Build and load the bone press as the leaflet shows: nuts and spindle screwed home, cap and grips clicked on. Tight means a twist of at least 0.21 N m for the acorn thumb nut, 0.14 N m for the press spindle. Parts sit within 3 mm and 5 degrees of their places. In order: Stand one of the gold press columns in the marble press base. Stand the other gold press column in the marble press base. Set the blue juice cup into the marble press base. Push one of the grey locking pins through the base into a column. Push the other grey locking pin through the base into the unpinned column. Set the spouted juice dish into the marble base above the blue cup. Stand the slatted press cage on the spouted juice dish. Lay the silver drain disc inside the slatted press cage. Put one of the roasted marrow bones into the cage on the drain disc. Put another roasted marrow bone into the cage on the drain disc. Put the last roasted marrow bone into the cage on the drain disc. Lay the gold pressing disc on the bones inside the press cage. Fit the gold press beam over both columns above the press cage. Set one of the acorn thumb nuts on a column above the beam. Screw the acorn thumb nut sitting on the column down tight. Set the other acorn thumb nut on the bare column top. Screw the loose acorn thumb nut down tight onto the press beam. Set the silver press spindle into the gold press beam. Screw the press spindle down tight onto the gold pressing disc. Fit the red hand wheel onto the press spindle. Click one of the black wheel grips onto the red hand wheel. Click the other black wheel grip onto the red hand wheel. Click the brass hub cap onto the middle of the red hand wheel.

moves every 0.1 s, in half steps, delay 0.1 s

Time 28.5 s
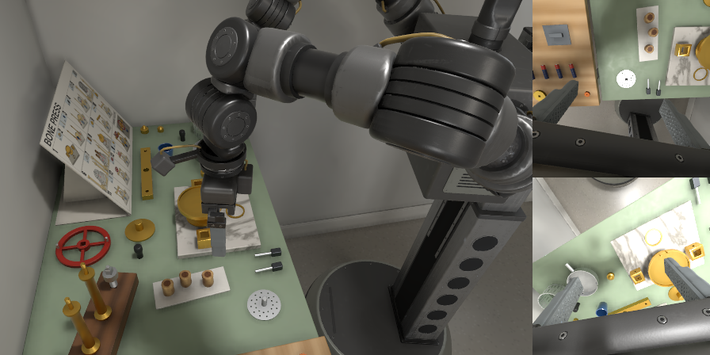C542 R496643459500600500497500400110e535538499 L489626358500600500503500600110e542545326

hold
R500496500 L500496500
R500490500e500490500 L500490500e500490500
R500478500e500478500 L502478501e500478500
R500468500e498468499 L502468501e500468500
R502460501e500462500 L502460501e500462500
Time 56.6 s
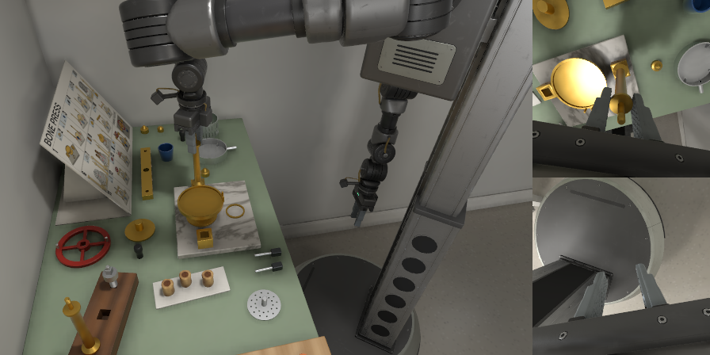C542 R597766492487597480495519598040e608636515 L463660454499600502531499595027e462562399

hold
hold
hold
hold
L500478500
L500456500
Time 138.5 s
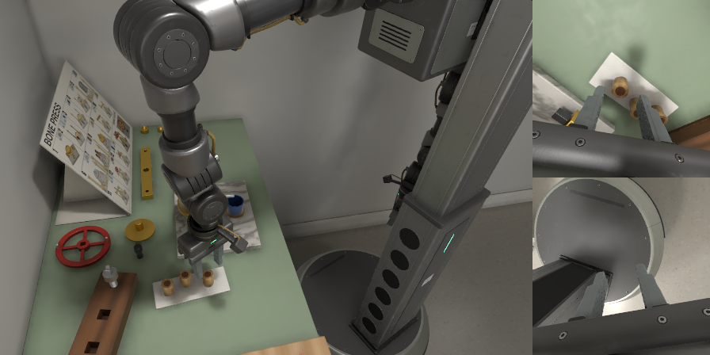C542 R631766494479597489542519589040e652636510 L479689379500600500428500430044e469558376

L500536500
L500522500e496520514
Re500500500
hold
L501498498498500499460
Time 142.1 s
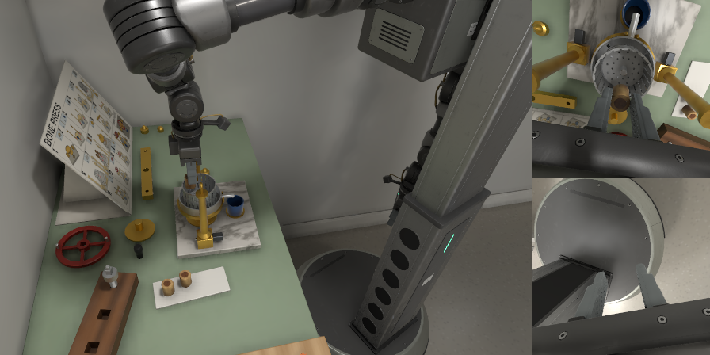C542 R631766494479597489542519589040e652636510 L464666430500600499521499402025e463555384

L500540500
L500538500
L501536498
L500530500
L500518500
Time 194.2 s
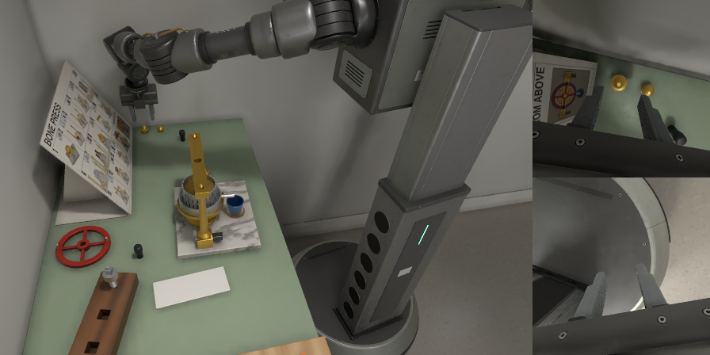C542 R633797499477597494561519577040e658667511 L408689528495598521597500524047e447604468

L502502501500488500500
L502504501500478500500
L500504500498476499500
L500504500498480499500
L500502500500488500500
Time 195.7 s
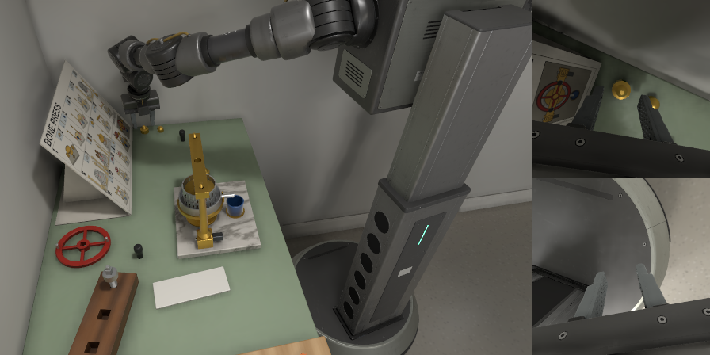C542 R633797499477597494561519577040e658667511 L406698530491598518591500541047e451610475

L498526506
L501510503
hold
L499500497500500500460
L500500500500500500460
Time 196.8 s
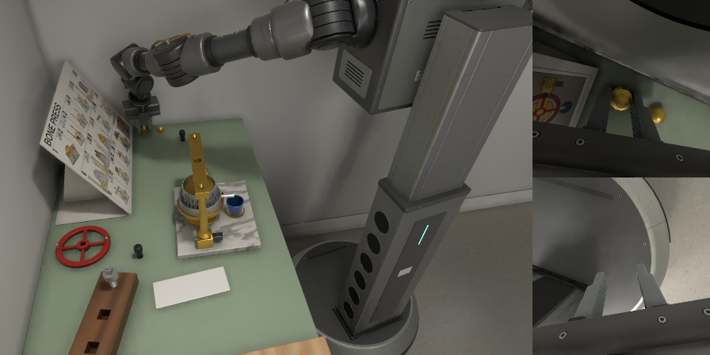C542 R633797499477597494561519577040e658667511 L406703531491598518591500541026e452611478

hold
L498502499
hold
L500502500
hold
L500498500
L507480497
L515456491501504498500
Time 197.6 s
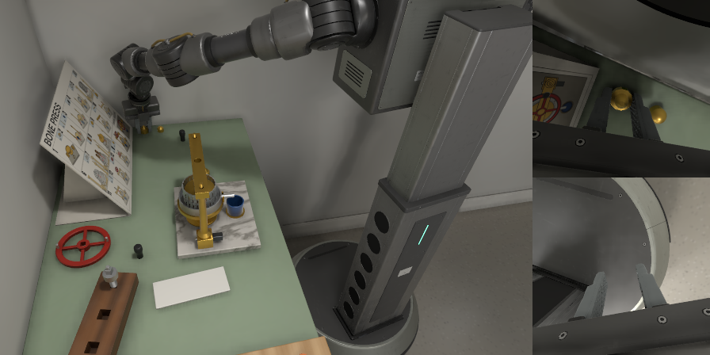C542 R633797499477597494561519577040e658667511 L406702531491598518591500541026e452611478

L536434477501516498500
L558424468500528500500
L574420466500536500500
L581420473501538498500
L583420481499540497500e485452445
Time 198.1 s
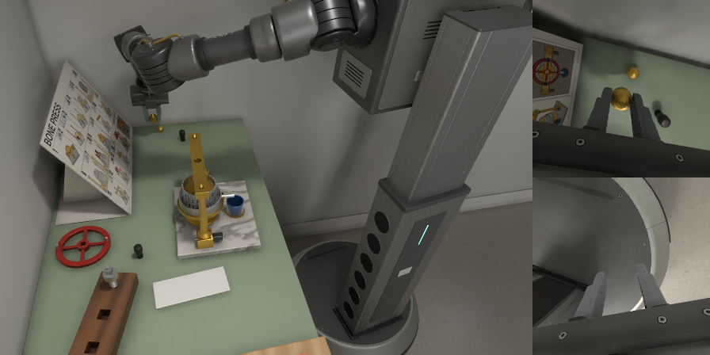C542 R633797499477597494561519577040e658667511 L421682524495598521598501518026e445602454

L583422489499540497500e485444464
L583420496499538497500e486440481
L584420501499538497500e487440494
L583420510498538499500e490448508
L583420515498540499500e492454521
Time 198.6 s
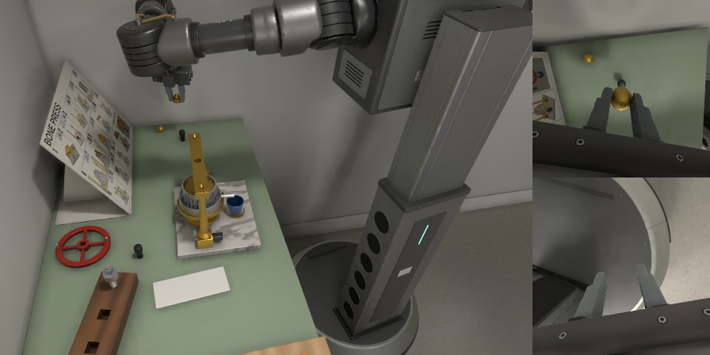C542 R633797500477597494561519577040e658667511 L443661523503598521599501483026e442587449

L582420524499540497500e493454533
L583422529499538497500e494452543
L582422535500538500500e496444554
L579420536500540500500e500436557
L575424535498538499500e503432559
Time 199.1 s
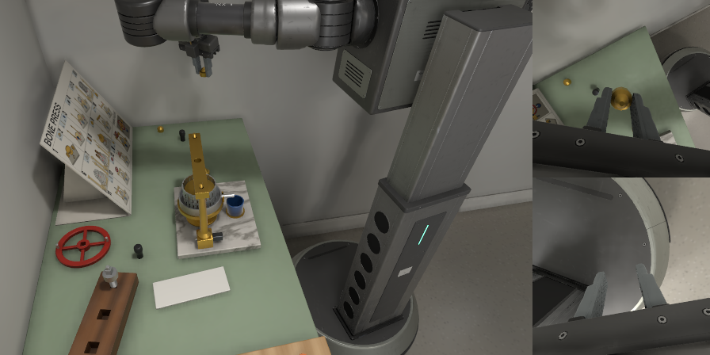C542 R633797500477597494561519577040e657667511 L465640530510598519586501450026e441574461

L571428533498534499500e509432560
L557440526500524500500e511442547
L541456517500514500500e510452530
L522478507
hold
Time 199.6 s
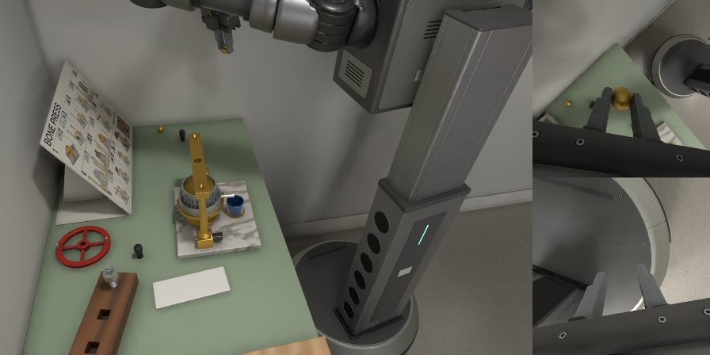C542 R633797499477597494561519577040e658667511 L478627536513598516575501434026e443560471

hold
hold
hold
B500500505
B501500514
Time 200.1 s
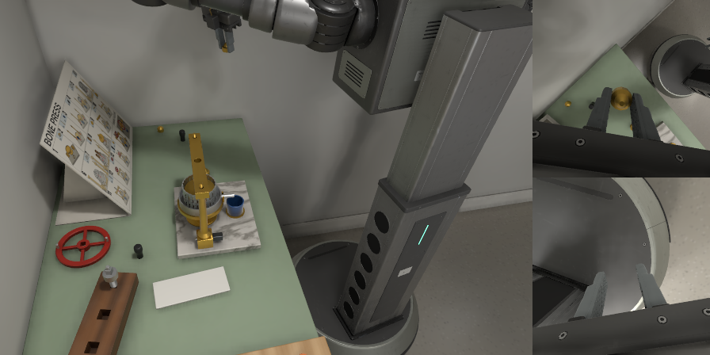C542 R633797500477597493560519577040e658667512 L478627535513598516576501435026e443560470

B501500524
L498500496 B502500533
B502500543
B503500551
B503500558
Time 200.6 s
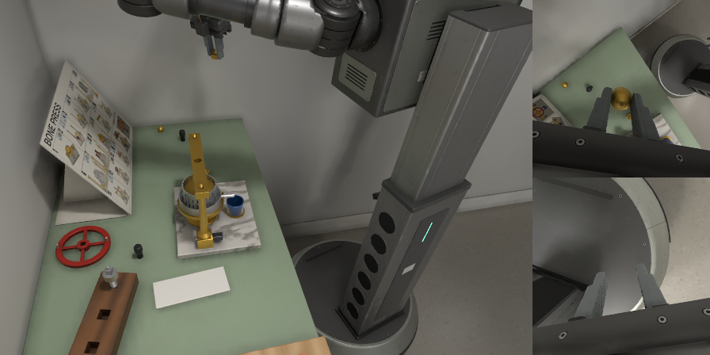C542 R627797504478597490549519585040e650667520 L468627518511598517584501446026e443560449

B503500564
L498498499 B503500570
R498500499 L499498497 B503500575
B504500578
R500500500 B504500580
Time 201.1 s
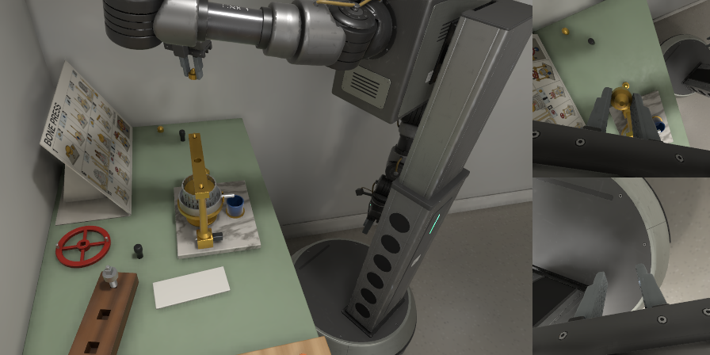C542 R614797511482597485525519595040e633667532 L457627482506598520595501470026e451560409

B504500581
B504501581
R500500500 B504501578
B503501577
B503501571
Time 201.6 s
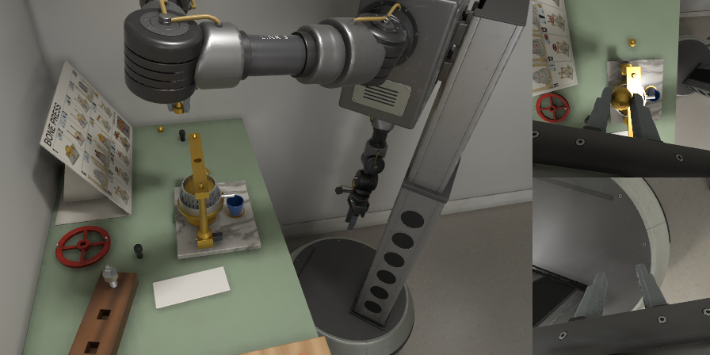C542 R599797515487597480496519598040e610667540 L457627441500598521600501499026e473560369

B503501567
B503501560
B502501554
B502501544
L501500503 B501501535
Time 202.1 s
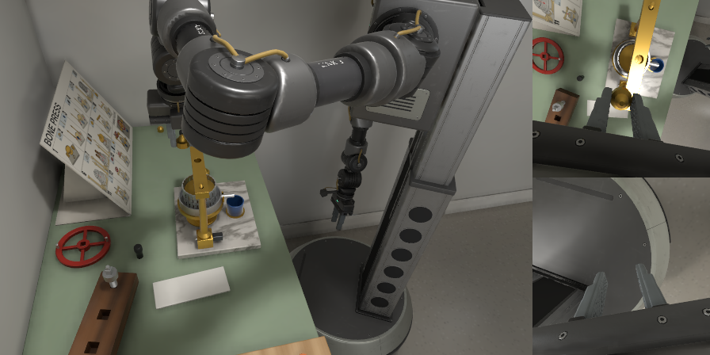C542 R588797514491597478476519595040e595667541 L464627413495598520598501519026e493560348

B501501527
B500501518
R502500501 L498498503
hold
hold
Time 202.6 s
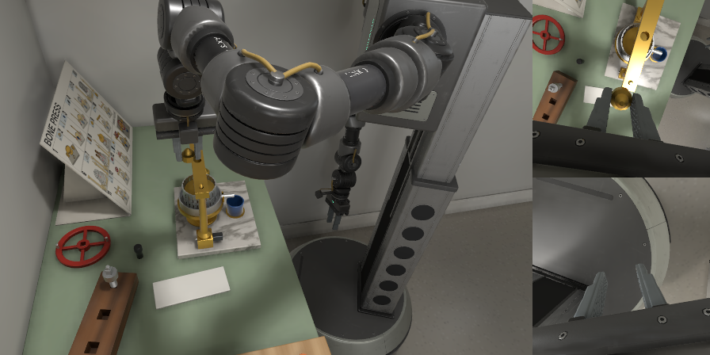C542 R584797514493597477469519593040e588667541 L468627405494598520596501526026e503560339

hold
hold
hold
L499496521e489488514 B500500500
L497496546501502498500e475474532
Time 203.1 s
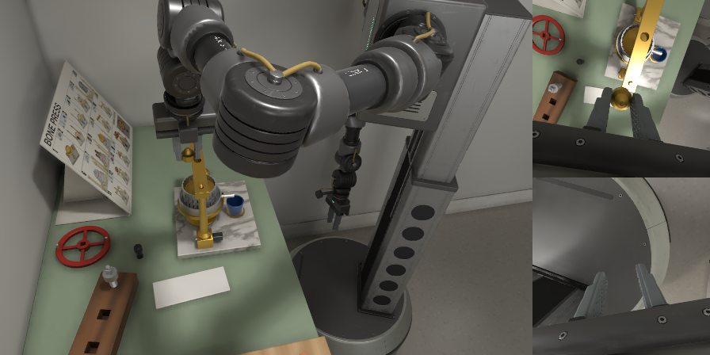C542 R584797514493597478470519593040e588667541 L468627406494598520596501526026e502559341

L495506572e461464551
Re501500498 L493520590500502500500e452462569
L492530595500504500500e446478577
L491534596e445498583
L491534596502504501500
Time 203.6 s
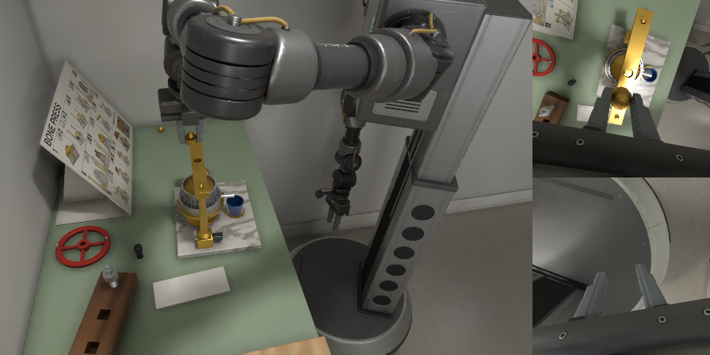C542 R584797514493597477470519593040e588667541 L466632426496598520597500524026e491553354

L493538597
L493538593502502501500
L493536586500504500500
L494532565
L496526544
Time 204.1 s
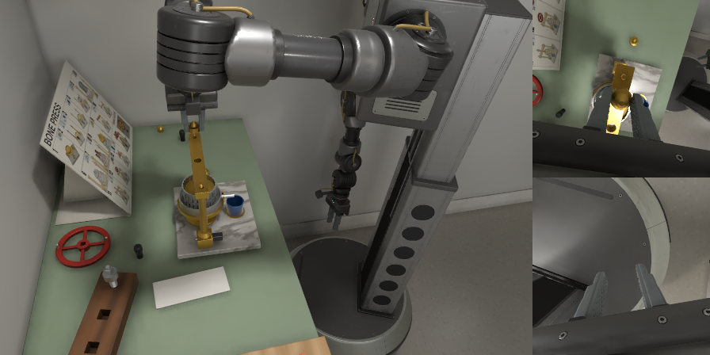C542 R584797514493597477470519593040e588667541 L463642452496598520598500521026e478559380

L499514521502500501500
L500504504
hold
hold
hold
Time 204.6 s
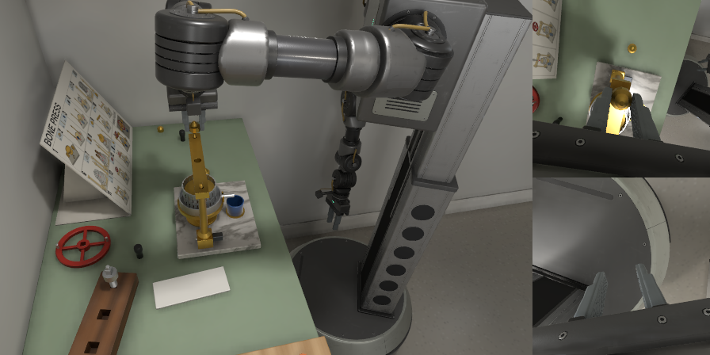C542 R584797514493597477470519593040e588667541 L463644454496598520598500521026e477560383

L499504502
L498508499499500502500
L498510499
L500510500
L499510502
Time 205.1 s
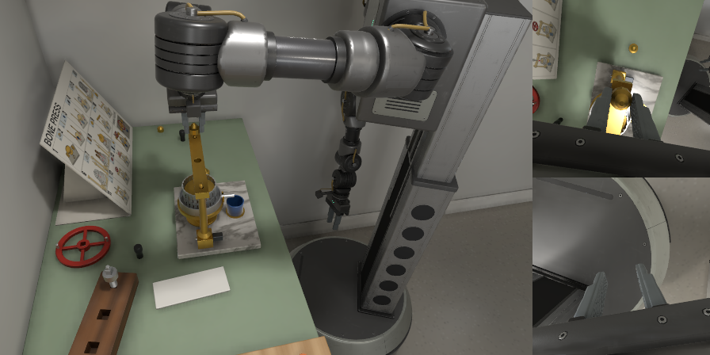C542 R584797514493597477470519593040e588667541 L463646454495598520598501521026e477561383

L500512500
L500512500e500500504
L500510500
L500504500
hold
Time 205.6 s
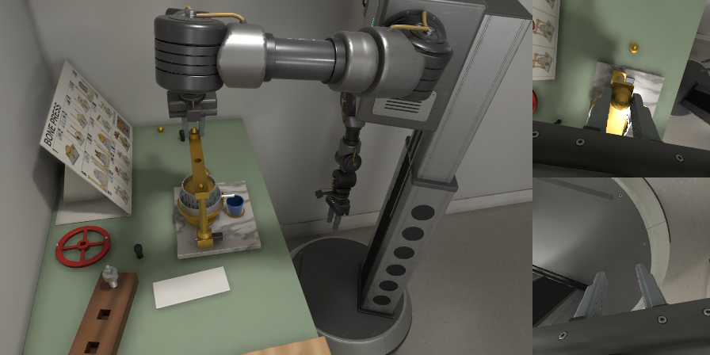C542 R584797514493597477469519593040e588667541 L463649454495598520598501521026e476562384

hold
L500502500500500500510
hold
hold
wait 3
L500500500494500498500
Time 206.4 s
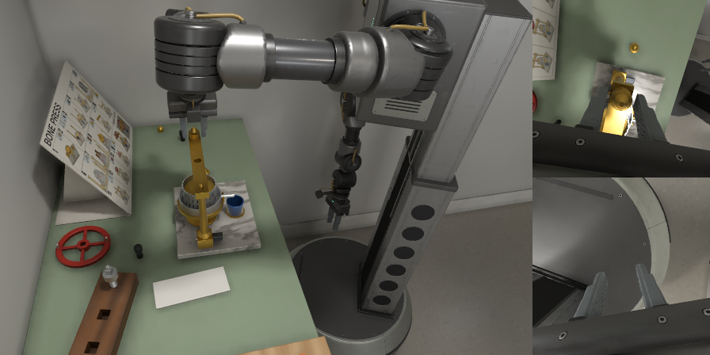C542 R584797514493597477470519593040e588667541 L463649454495598520598501521036e476563384

L500502500482500495500
L499502502474500496500
L501500503473500495500
L502500501480500494500e496478559
hold
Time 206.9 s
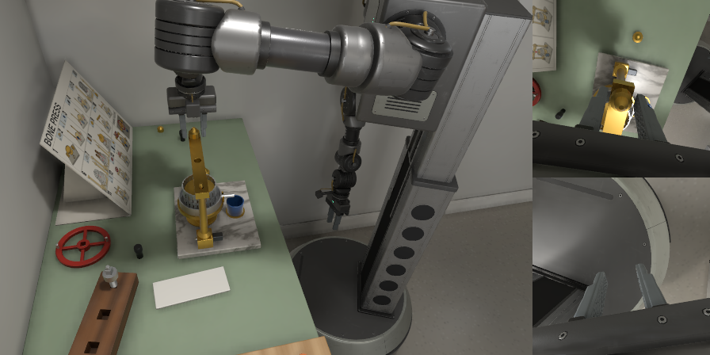C542 R584797514493597477470519593040e588667541 L463650455499600502598500520036e474558398

hold
hold
hold
L500500500500484500500e501492506
L502500501500468500500e502484504
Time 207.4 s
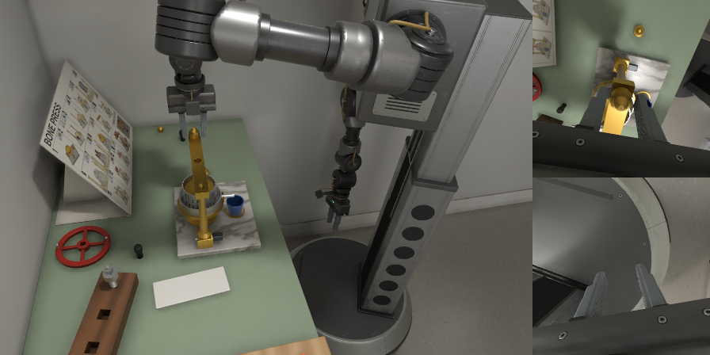C542 R584797514493597477470519593040e588667541 L463650454500600500598500522036e474557399

L502500501500452500500
L500498500500442500500
L498500499500446500500
L498500499500458500500e500502500
L501500498500478500500
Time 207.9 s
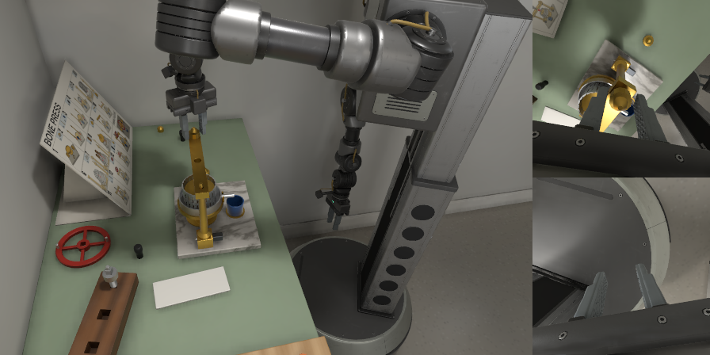C542 R584797514493597477470519593040e588667541 L463650454500600500578500562036e474557399

hold
hold
L500500500500500500464
hold
hold
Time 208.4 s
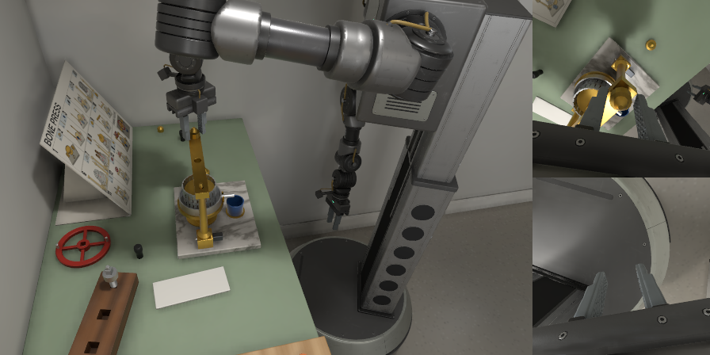C542 R584797514493597477470519593040e588668542 L463650454500600500574500567033e474557399

hold
hold
hold
L502500501500504500500
L502500501500526500500
L500500500500552500500
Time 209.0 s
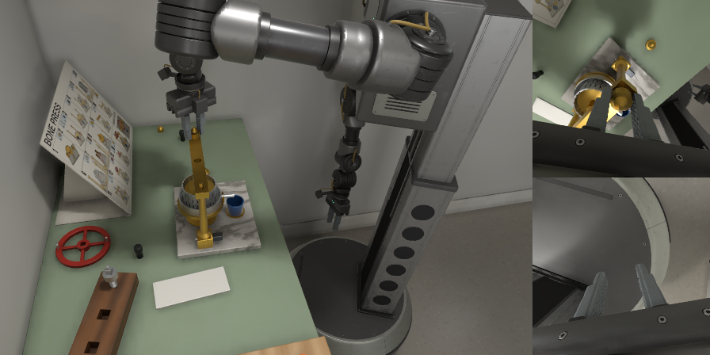C542 R584797514493597477470519593040e588668541 L463650454500600500576500564027e474557399

L500500500500578500500
L500500500500598500500e503480507
L500500500500608500500
L500500500499612502500
L500500500499612502500
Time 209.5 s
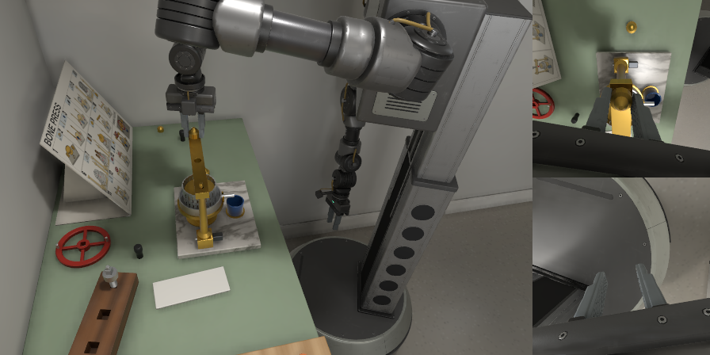C542 R584797514493597477470519593040e588667541 L463650454500600500597500477027e475553401

L500500500500608500500e504478512
L499500502500608500500
L499500502499610502500
L499500502499612502500
L499500502500610500500e506478513
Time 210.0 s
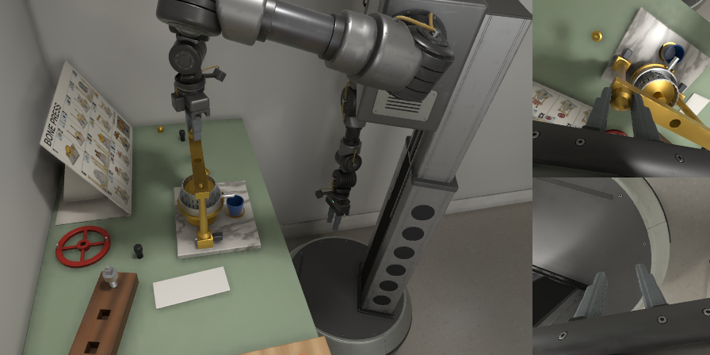C542 R584797514493597477470519593040e588667540 L463650454500600500541500409027e476549403

L499500502500612500500
L500500500500612500500e500498500
L500500500500610500500
L500500500500610500500e499506494
L499500502500610500500
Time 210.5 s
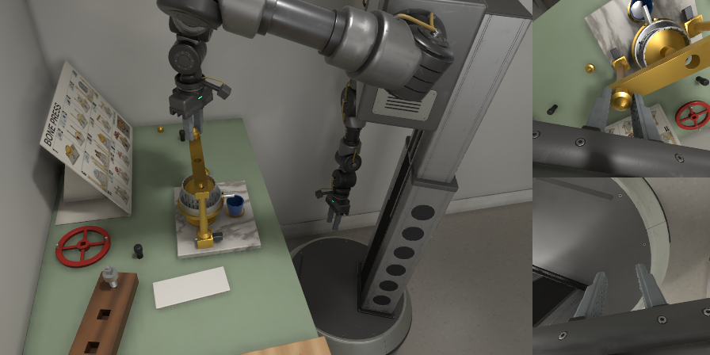C542 R584797514493597477470519593040e588667541 L463650454500600500435500424027e476546404

L499500502500612500500
L501500503500610500500e498504499
L502500501500610500500
L500500500500610500500e499500497
L500500500500610500500
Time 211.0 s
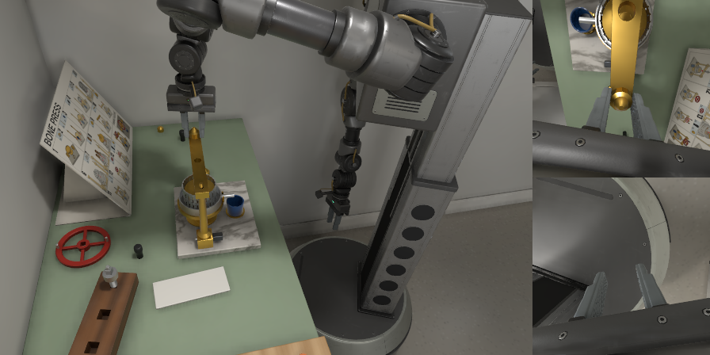C542 R584797514493597477470519593040e588667540 L463650454500600500401500517027e477546405

L499500502500610500500e500500500
L499500502500608500500e499508494
L500500500500590500500
L500500500500566500500
L502500501500538500500
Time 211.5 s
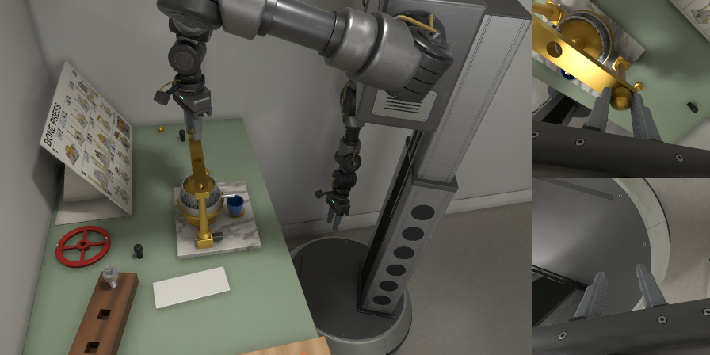C542 R584797514493597477470519593040e588668542 L463650454500600500449500586027e477546405

hold
hold
hold
L500500500502500501510
L500500500502500501509
hold
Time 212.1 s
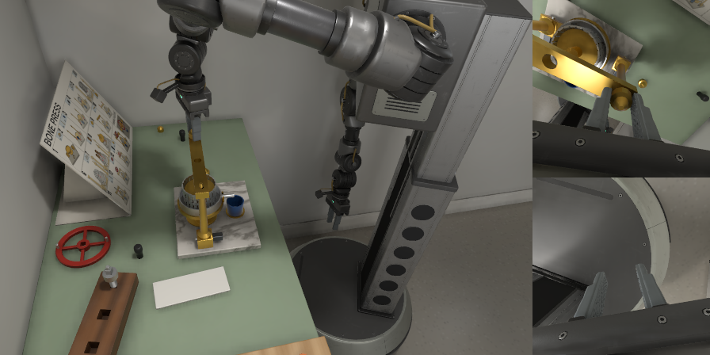C542 R584797514493597477470519593040e588668542 L463650454500600500454500589027e477545405

hold
hold
hold
L500500500500486500500
L500500500500462500500
L500500500500436500500
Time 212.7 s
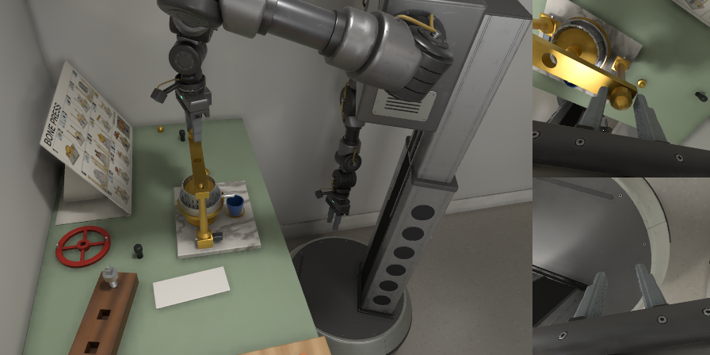C542 R584797514493597477470519593040e588668542 L463650454500600500448500585036e477546404

L500500500500412500500
L500500500500396500500
L500500500500392500500
L500500500500392500500
L500500500500390500500e496516495
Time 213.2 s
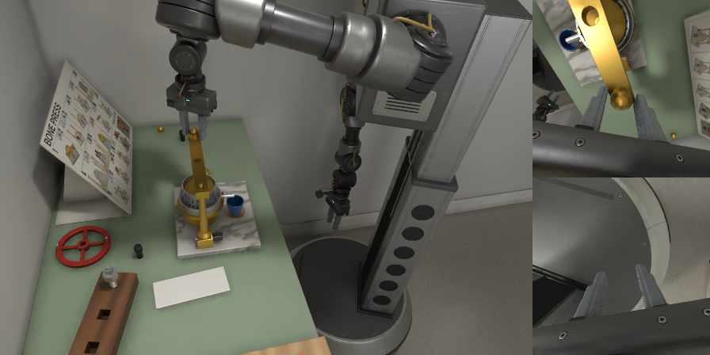C542 R584797514493597477470519593040e588668542 L463650454500600500401500515036e475552402

L500500500500392500500
L500500500500392500500
L501502498500392500500
L500500500502392501500e498514492
L500500500502392501500
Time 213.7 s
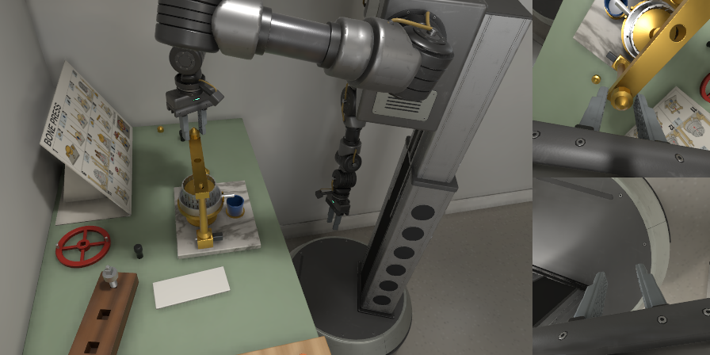C542 R584797514493597477470519593040e588667540 L463650454500600500434500425036e474556400

L500498500500392500500e500500500
L502500501500392500500e501494503
L502500501500392500500
L500500500500390500500e501496503
L500500500501392498500
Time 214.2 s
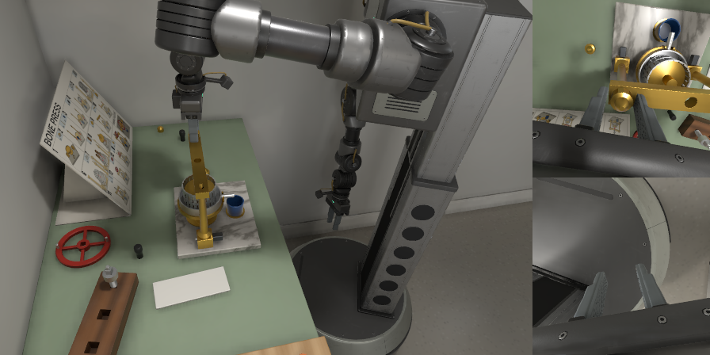C542 R584797514493597477470519593040e588667541 L463650454499600500519500402036e474557399

L500498500501402498500e500502500
L500500500500422500500
L500500500500448500500
L502500501500478500500
hold
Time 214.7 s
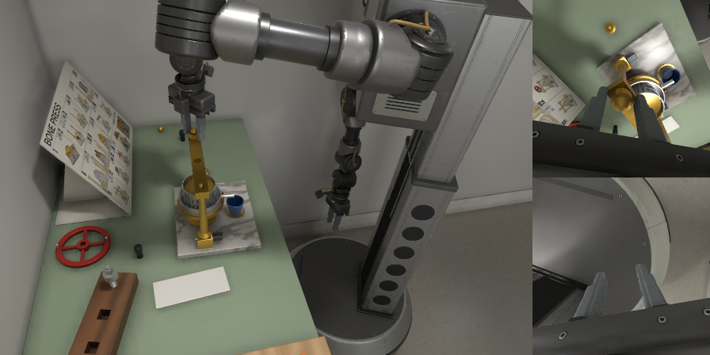C542 R584797514493597477470519593040e588667541 L463650454500600500584500446036e474558399

L500500500
L500500500500500500464
hold
hold
hold
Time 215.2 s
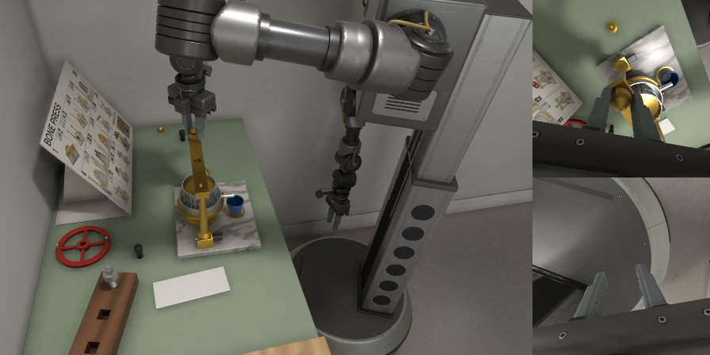C542 R584797514493597477470519593040e588667541 L463650454500600500584500446027e474558399

hold
hold
L500500500500514500500
L500500500500538500500
L500500500500566500500
L500500500500590500500
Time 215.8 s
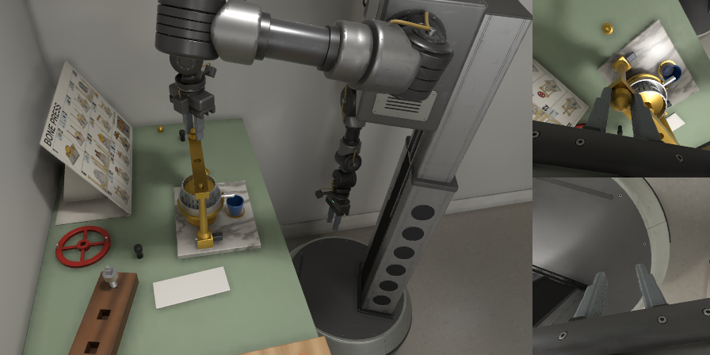C542 R584797514493597477470519593040e588667541 L463650454500600500567500426027e474557399

L500500500500606500500e504478509
L500500500499610502500
L499500502499610502500
L497500501500610500500
L497500501500612500500e504478512
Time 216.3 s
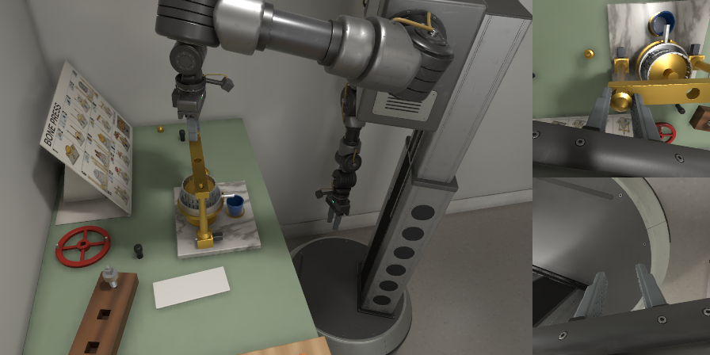C542 R584797514493597477469519593040e588667541 L463650454500600500473500404027e475552401

L499500502499610502500
L499500502499612502500
L499500502500612500500
L499500502500610500500
L499500502500612500500
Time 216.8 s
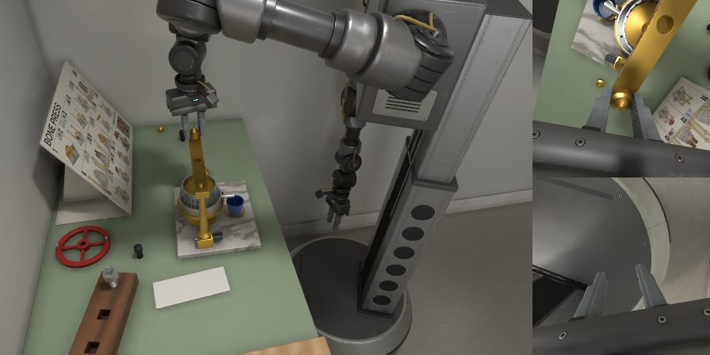C542 R584797514493597477470519593040e588667540 L463650454500600500404500474027e476547404

L500500500500610500500e502494501
L500500500500610500500
L499500502500610500500e499502497
L501500503502610501500
L502500501502598501500
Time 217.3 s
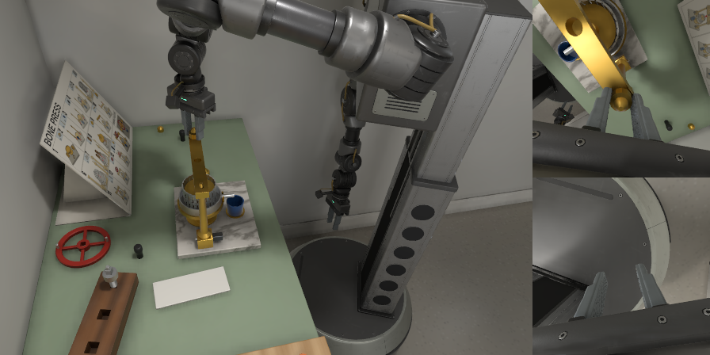C542 R584797514493597477470519593040e588667541 L463650454500600500427500569027e477546405

L500500500502580501500
L500500500499552502500
L500500500499524502500
hold
hold
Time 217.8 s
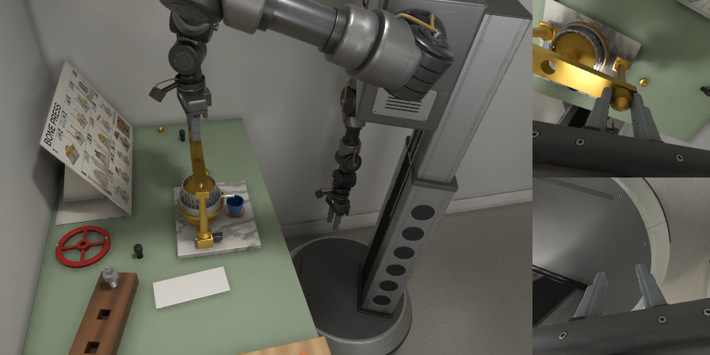C542 R584797514493597477470519593040e588667541 L463650454500600500461500592027e477544406

L502500501500500500510
L502500501500500500509
hold
hold
L500500500502496501500
L500500500502476501500
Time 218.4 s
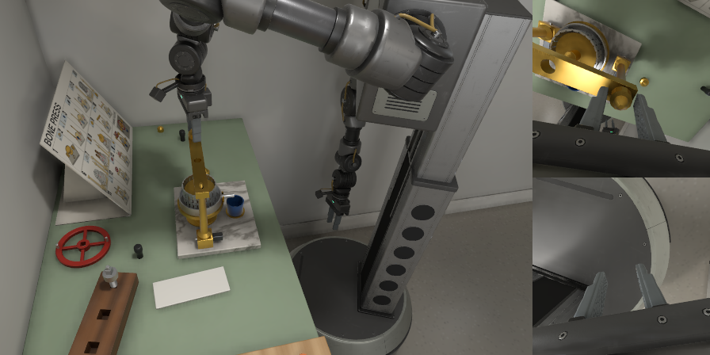C542 R584797514493597477470519593040e588667541 L463650454500600500461500592036e477544406

L498500499500450500500
L498500499500422500500
L500500500500402500500
L500500500500394500500
L500500500500392500500
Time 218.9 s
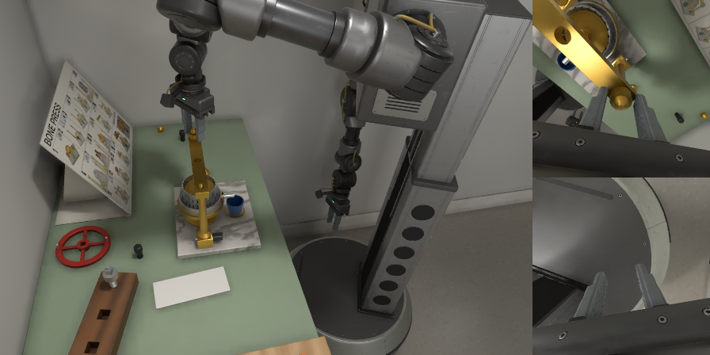C542 R584797514493597477470519593040e588667541 L463650454500600500414500551036e476549403

L500500500500390500500
L500500500502392501500e496516491
L500500500502392501500
L500500500500392500500
L500500500501392498500
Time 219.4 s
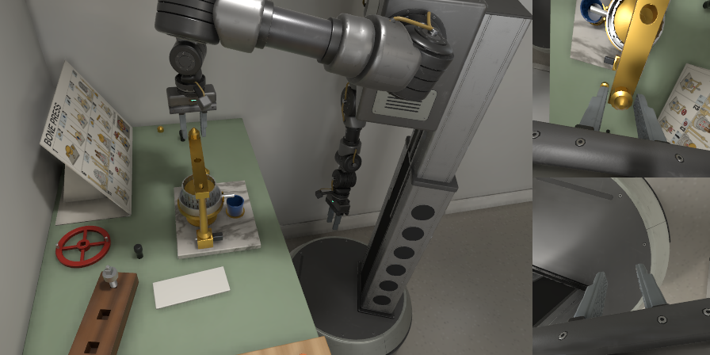C542 R584797514493597477470519593040e589667540 L463650454499600500407499463036e475552401

L500500500500392500500
L501500498500392500500e499512494
L502500501500392500500
L502500501500392500500e501498503
L500500500500392500500
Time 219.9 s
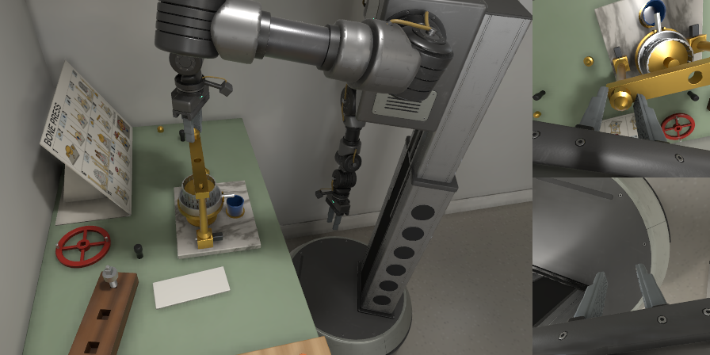C542 R584797514493597477470519593040e588667541 L463650454500600500491500400036e474557399

L500500500500392500500e499502497
L500500500500396500500e501492503
L500500500500412500500
L502498501500434500500e500500500
L500500500500464500500
